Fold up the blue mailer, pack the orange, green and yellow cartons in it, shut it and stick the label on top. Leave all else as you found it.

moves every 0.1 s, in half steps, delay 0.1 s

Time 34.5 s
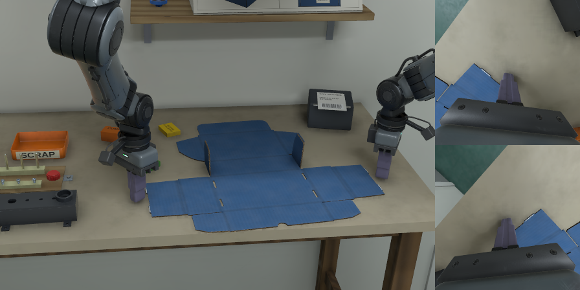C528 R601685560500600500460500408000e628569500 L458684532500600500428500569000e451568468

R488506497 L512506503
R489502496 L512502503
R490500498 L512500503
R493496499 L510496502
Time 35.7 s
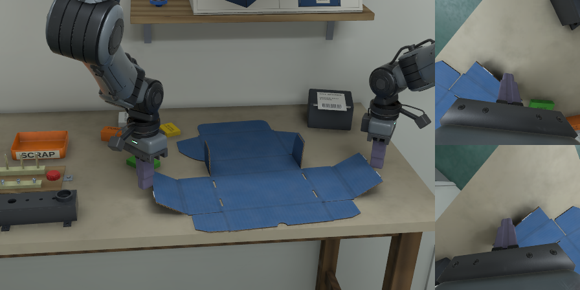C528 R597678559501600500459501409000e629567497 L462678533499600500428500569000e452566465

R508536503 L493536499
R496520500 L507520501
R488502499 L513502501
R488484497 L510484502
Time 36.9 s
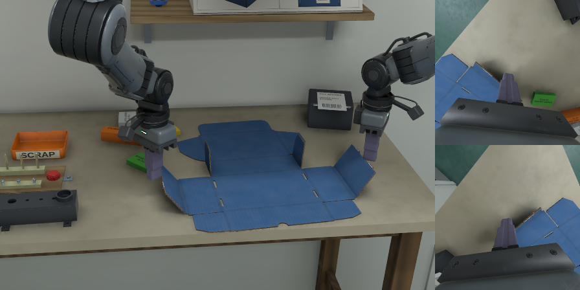C528 R589671558501600500459500409000e629566494 L470671535499600500428500569000e454566462

R452502491499500507500 L545502508501500493500
R493500499501500502500 L506500499499500498500
R536498506501500497500 L465498491500500504500
R560496510501500497500e509490487 L442496489
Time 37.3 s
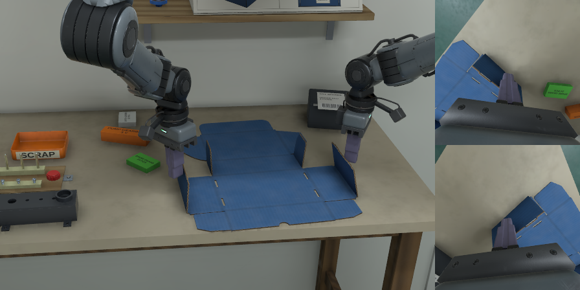C528 R580671556497600500460498409000e626568495 L478671536503600501428502569000e457567463

R564494511 L437494487
R561488510 L438488484
R553484500 L452482480
R517484466 L498482461
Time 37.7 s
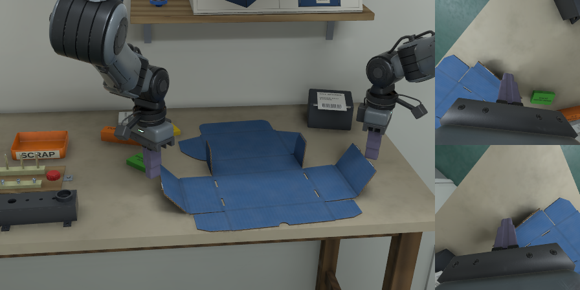C528 R594670558498600500460499409000e628565492 L465670533502600501428501569000e454564460

R479486430499500498500 L546486442498500501500
R462486412 L568488432
R461488414 L570490436501500502500
R463500418501500497500 L567500439501500502500
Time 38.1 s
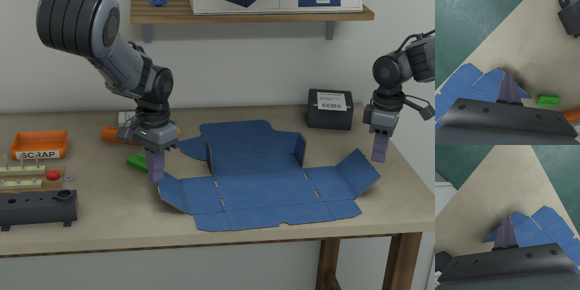C528 R592666546499600500460499409000e633559485 L471666522501600500428501569000e452558452

R468516424 L560516444
R480542452 L537542466
R491566480 L517566488
R496576500 L504576500
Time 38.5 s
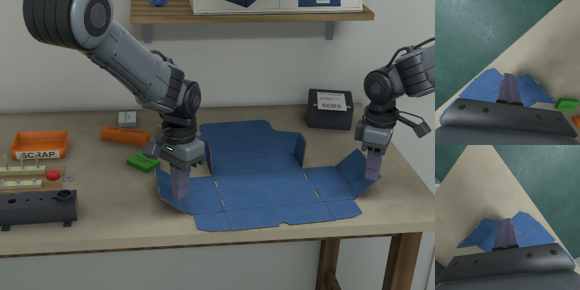C528 R586670531500600500460500409000e636557484 L483670511500600500428500569000e450556450

R498572501 L500572500
R500544500 L500544500
R500514500
hold
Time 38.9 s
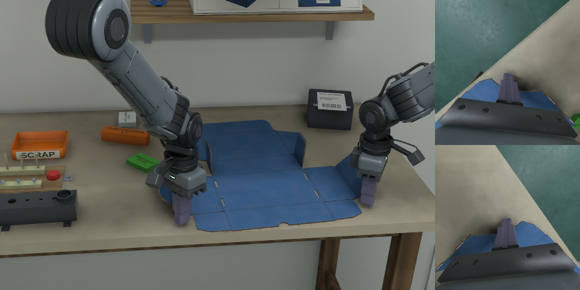C528 R585684531500600500460500409000e630563488 L484684511500600500428500569000e455563457

hold
R502504499 L503504503
R503508501500502500500 L511510506
R498508501 L514508507
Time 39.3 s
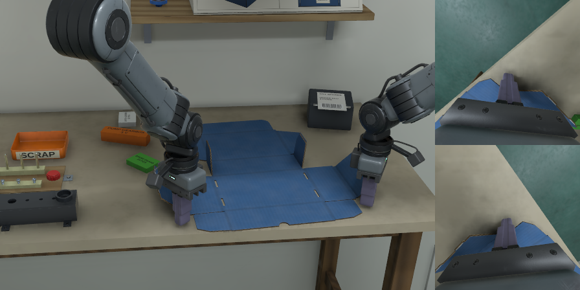C528 R585685531500600500460500409000e630563489 L484684511500600500428500569000e455563457

R491504500 L512504503
R486502498 L512502501
R488500497 L512500501
R493496499 L512496501500502500500
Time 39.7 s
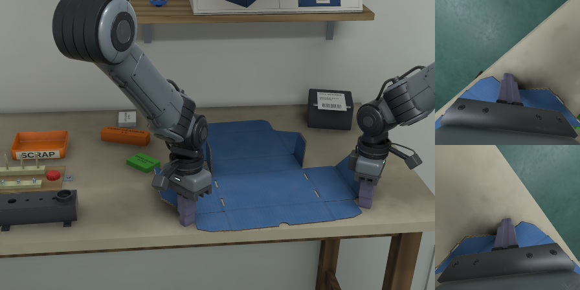C528 R584686530500600500459500409000e629564489 L486686512500600500428500569000e457564458

R491490500 L510490502
R490482498 L510482502
R488474497 L512474503
R482464495e505488482 L519464503
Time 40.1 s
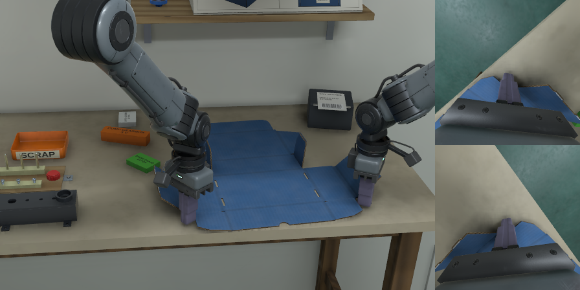C528 R584684531501600500459501409000e629563488 L487684512499600500428499570000e456564458

R480464496 L521464502
R497494499 L502494499
R519528503 L482530495
R519540503 L483540497
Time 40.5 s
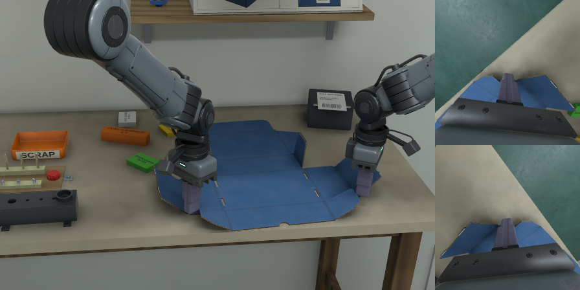C528 R582679530501600500459501409000e631561486 L488679512499600500428499570000e455562456

R507534501 L493532499
R494518501 L505516502
R486502498 L512502503
R490484498 L512486501
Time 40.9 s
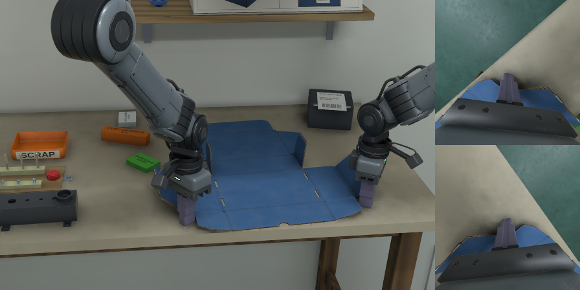C528 R584686531500600500459500409000e628564488 L486685512500600500429500570000e456564458

R490470498 L512470501
R485460496 L516460502
R478454495 L523456503
R466456493 L534456507
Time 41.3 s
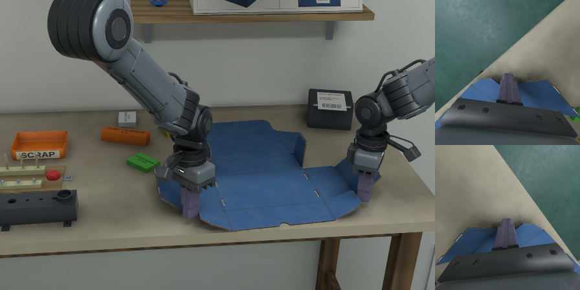C528 R582680530501600500459500409000e630562487 L488680512500600500428500570000e455562456

R456462491 L544460509
R447474489499500503500 L553474511501500497500
R440486488498500505500 L560488512500500496500
R440498488499500507500 L560498512501500493500
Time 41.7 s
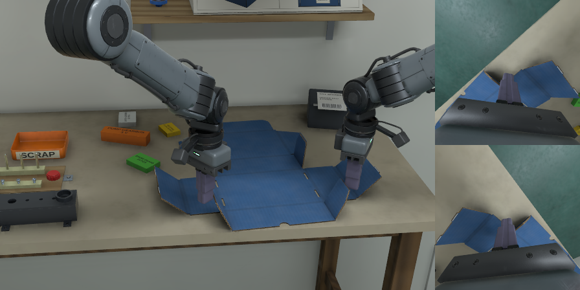C528 R573672528500600500459500409000e630561486 L497672514501600500429500570000e456562455

R442508489500500509500 L559508513502500490500e536514508
R445520490498500510500 L555520510502500490500e542514510
R449530490498500510500 L551530510500500491500
R459540492499500507500 L541538508501500493500
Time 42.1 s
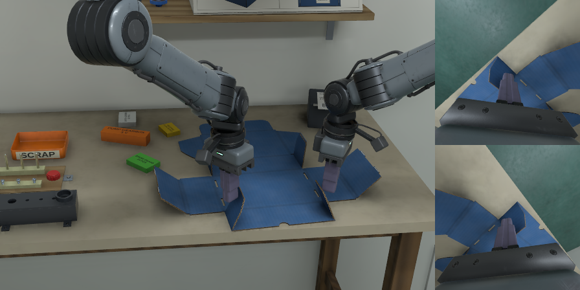C528 R561674526494600499459496409000e624564486 L510674517507600501429504570000e463565458

R469544494500500504500 L531542506
R483538497 L519538503501500497500
R490530498 L510530502
R497518499 L503518501
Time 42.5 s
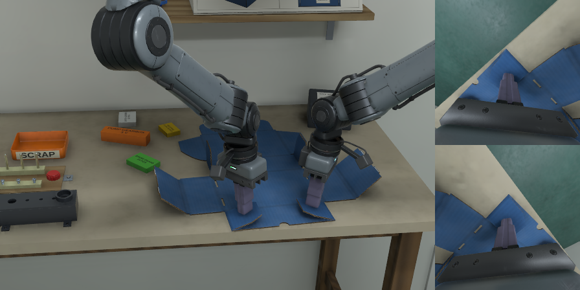C528 R554682525490599498459494409000e616568488 L517682518510599502429506570000e469569463

R498510501 L500510500
hold
R497502499500496500500 L500506500500502500540
R491468500501480497500 L497480499499510503540
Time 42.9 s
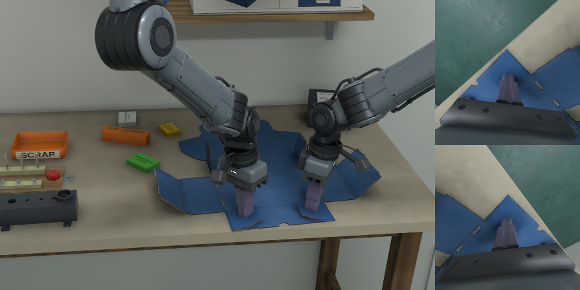C528 R553684525490599499459494409000e615568489 L518684518511599502429506570000e470569463

R480430500502464495540 L495452498500520504540
R473420512503456492540 L495432498500524504540
R465438529503454492540 L493430499500526504540
R455474556503456492540 L488436499501530506540
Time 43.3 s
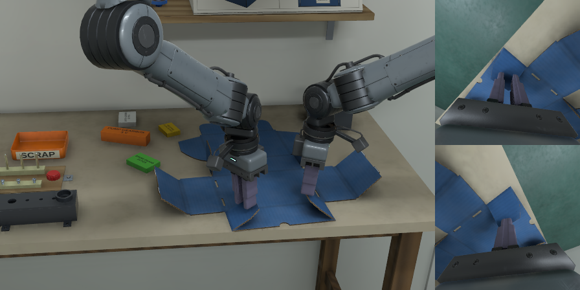C528 R550672525493600498480497402000e621569493 L517675518509600501438504578025e464568462

R450506573504460494540 L483448497501532506540
R451526577502464495540 L474468496501534506540
R460540571502470495540 L469488494501536506500
R473556556501484497540 L468500492501538506500
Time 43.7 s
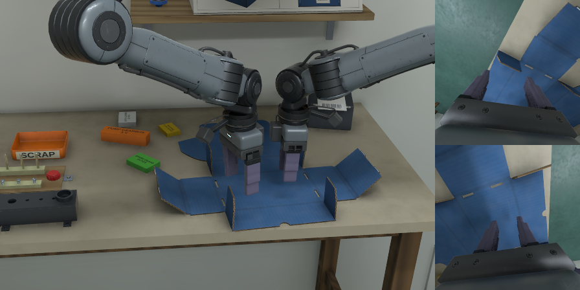C528 R540671540499600499511500401048e614575508 L513664517505600500458502591082e453566464

R486562537500494500532 L468506492501536506500
R497540517 L482528495500522504500
L495554498
L503566501500502500500
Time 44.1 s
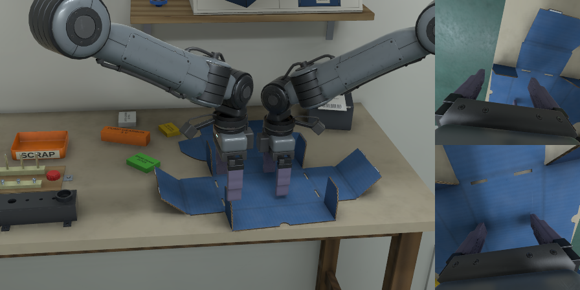C528 R535683549500600500519500402094e603578515 L507666516500600500481500598094e446565468

L502560499
L499536498
hold
hold
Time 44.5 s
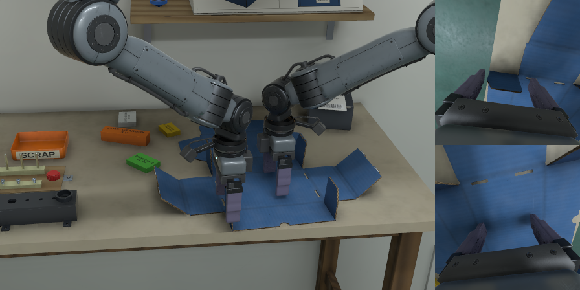C528 R536682549500600500519500402094e603578515 L507678516500600500482500598094e451569470

hold
R502506499e495500494
R502512499
R501512497
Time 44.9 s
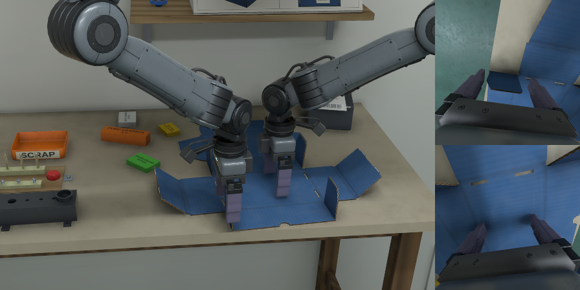C528 R536683549500600500519500402094e603578515 L507678516500600500482500598094e451569470

R501510502
R501512502 L500500504
R500512500 L499500507
R500516500 L497500512
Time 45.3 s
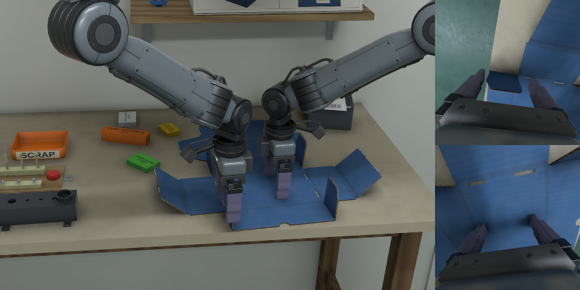C528 R536685549500600500519500402094e602578515 L507678516500600500482500598094e451568470

R500520500 L495500518
L495492518
R500522500 L492484521
L491478528
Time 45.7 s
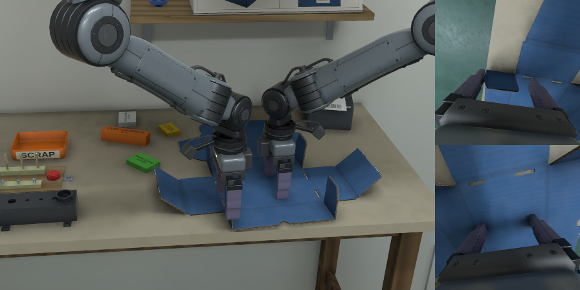C528 R536685549500600500519500402094e601578515 L507677518500600499482501598094e452569471

L491474533
L491470539
L490472542
L489476544
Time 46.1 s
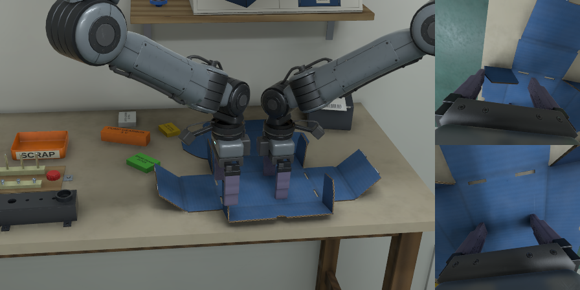C528 R536685549500600500518500402094e601578515 L506671523500600499482502598094e451568471

L488480547
R502518495 L487486550
R502514495 L487494550
R502506495 L488500551
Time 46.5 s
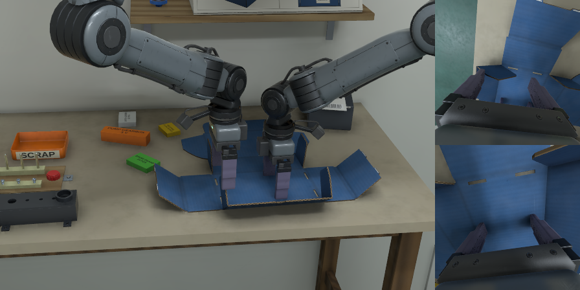C528 R536685549500600500518500402094e601578515 L505667531501600498482502598094e452569471

R502490495 L488506551
R503454497 L489514544
R504418498 L492518532
R506404484 L494524520
